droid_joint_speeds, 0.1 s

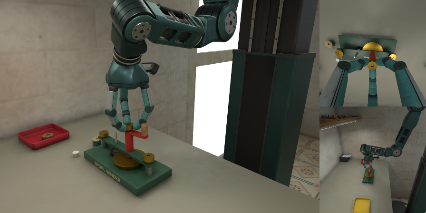R joints -12 9 89 -39 -112 -76, 408 3 129, 0 -1 -100, 22 97 -1, 20, tips 0 -19 152, 15 9 151, -16 9 152. Torso joints 834. Base. Camera 628 484 340, -51 -80 -31, -84 54 0

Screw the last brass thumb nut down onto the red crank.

[-0.03, -0.18, 0.27, -0.08, 0.45, -0.72, 0.86, 0.000, -0.021, 0.006, 0.020, 0.010, 0.005, -0.025, 0.010, 0.005, 0.000, 0.000, 0.000, 0.00]
